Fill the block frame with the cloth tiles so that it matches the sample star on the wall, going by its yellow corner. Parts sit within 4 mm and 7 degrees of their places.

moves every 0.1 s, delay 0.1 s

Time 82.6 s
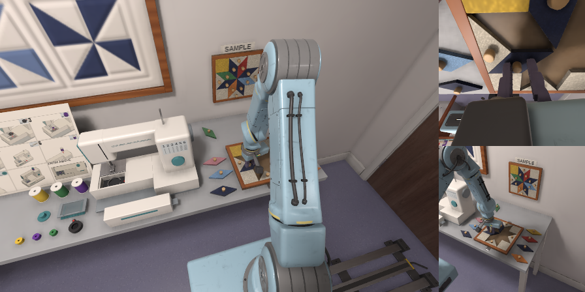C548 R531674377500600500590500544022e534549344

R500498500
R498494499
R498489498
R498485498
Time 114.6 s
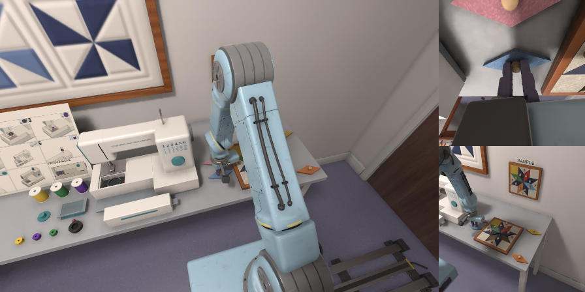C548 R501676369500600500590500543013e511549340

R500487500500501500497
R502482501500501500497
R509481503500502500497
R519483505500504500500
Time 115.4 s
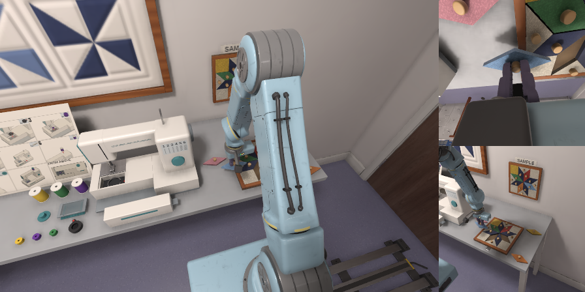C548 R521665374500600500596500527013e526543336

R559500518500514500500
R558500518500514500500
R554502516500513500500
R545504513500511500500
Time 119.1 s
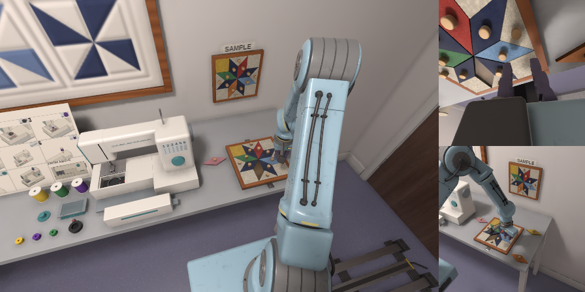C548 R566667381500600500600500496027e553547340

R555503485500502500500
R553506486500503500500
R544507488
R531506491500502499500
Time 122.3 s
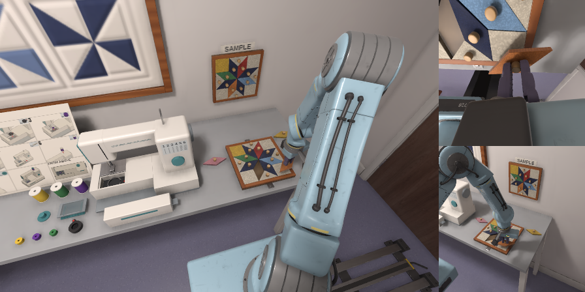C548 R563665372500600500579500561013e559543334

R455500498500468500500
R458502498500470500500
R465504498500476500500
R475508498500482501500
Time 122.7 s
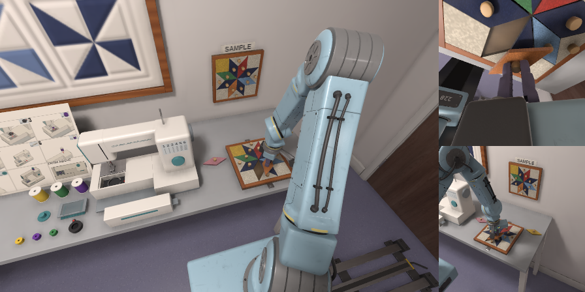C548 R546666371500600500546500589013e551542335

R484512499500489501500
R493512500500495500500
R498508500
R500503500
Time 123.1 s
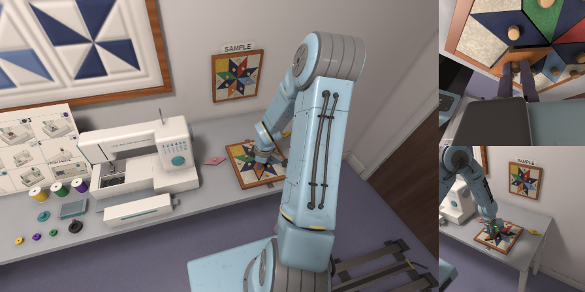C548 R541671371500600500536500593013e549545339

hold
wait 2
R500501500
R501503500
R501504500
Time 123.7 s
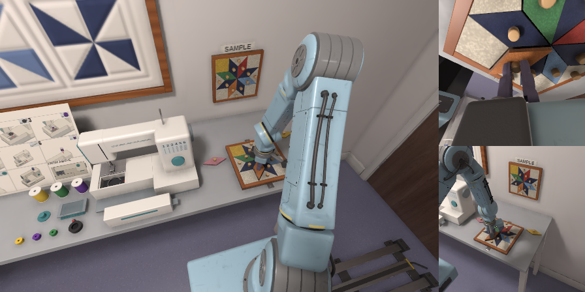C548 R541671371500600500537500593013e548546339

R500505500
R500505500
R500505500
R500504500
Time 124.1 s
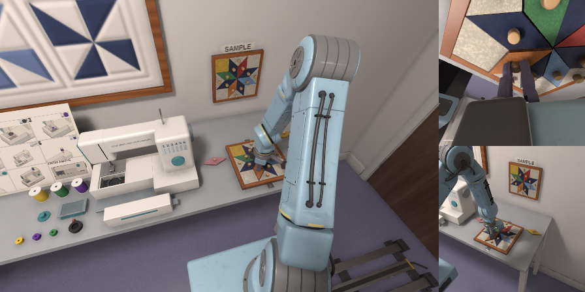C548 R542673371500600500537501593013e548547341

R500503500
R500502501
hold
R500501500499500500500
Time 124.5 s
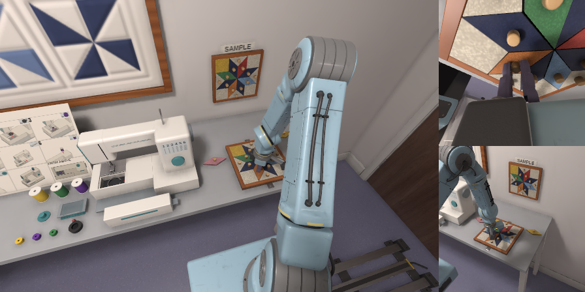C548 R542674371500600500537500593013e548548342

hold
hold
R500501500500500500509
hold
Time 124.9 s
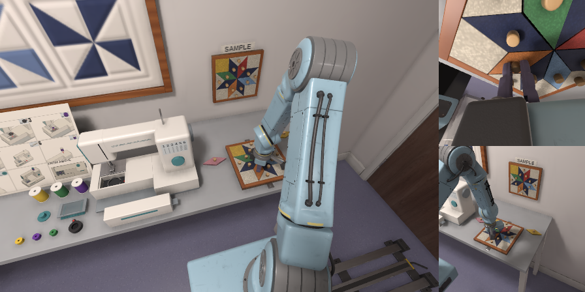C548 R542674371500600499537501593013e548548342

hold
hold
R500499500
R499494499
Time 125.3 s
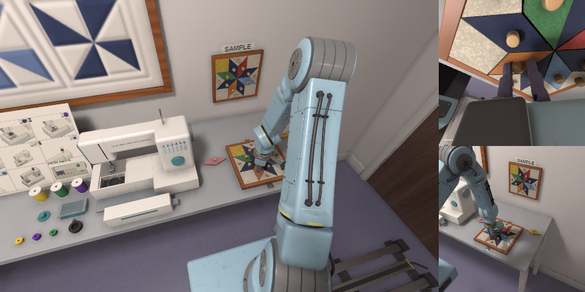C548 R542675371500600499537501593022e548548342

R499488497
R501480498500501500500
R503471500500503500540
R508467500500509500540
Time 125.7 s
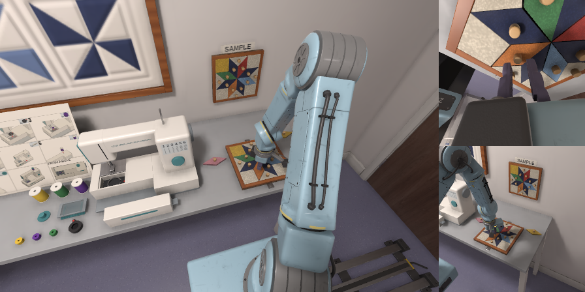C548 R542666371500600499538501592024e549542335

R515465501500515500540
R524465502500523500538
R531465502500529500500
R530467502500529500500
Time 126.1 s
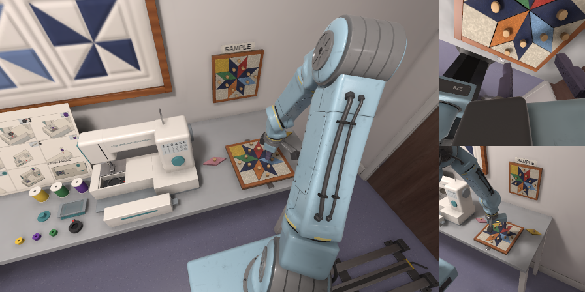C548 R551651371500600500566500575072e552534323

R526469502500525500500
R520476501500519499500
R513485501500512500500
R505493501
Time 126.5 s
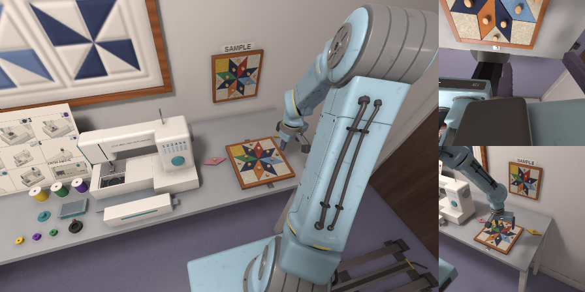C548 R560640372500600500585500552072e552530316

hold
hold
hold
hold
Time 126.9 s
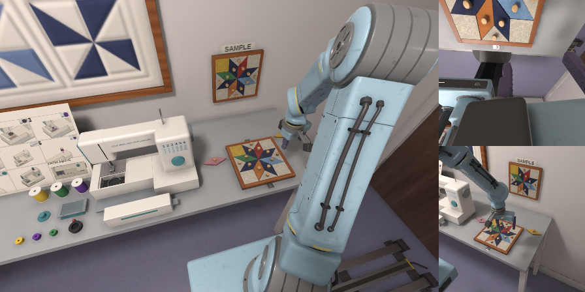C548 R560640372499600500585500552072e552530316

hold
hold
hold
hold
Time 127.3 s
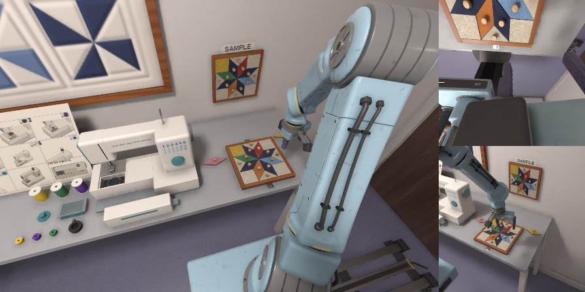C548 R560640372499600500585500552072e552530316

hold
hold
hold
hold
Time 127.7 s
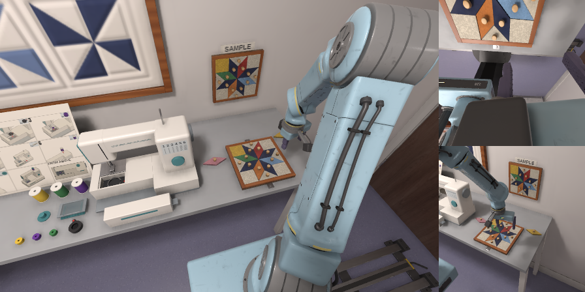C548 R560640372499600500585500552072e552530316

done
